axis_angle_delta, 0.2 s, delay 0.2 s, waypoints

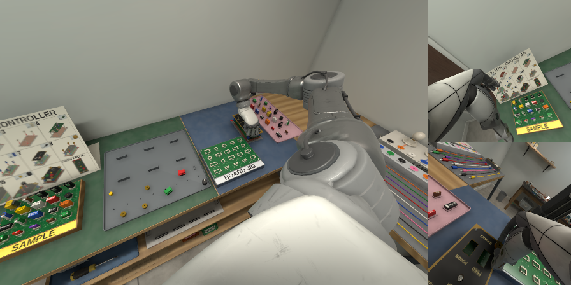R 445 -557 57, 0 -1 -100, -98 20 0, 7, tips 17 34 123, 18 67 124, 7 47 80, -11 43 71. L 580 344 417, 0 0 -100, -100 0 0, 104, tips 9 10 133, 25 -112 135, 6 -113 135, -11 -113 131. Base. Head -39 48. Camera 116 -51 636, 51 -42 -75, -63 -77 0

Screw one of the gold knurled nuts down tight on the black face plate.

right position: 0.1 -0.1 0.0; rotation: 0.00 0.01 -1.00 21.2; gripper: 0.0; thumb: 0.1 1.7 -0.6; index: 0.2 -1.5 -0.7; middle: 0.0 0.0 -0.4; ring: 0.0 0.0 -0.3
left position: 0.0 0.0 0.0; rotation: -0.40 -0.91 0.10 0.1
base: 0.0 0.1 0.0
head: 0.1 0.0
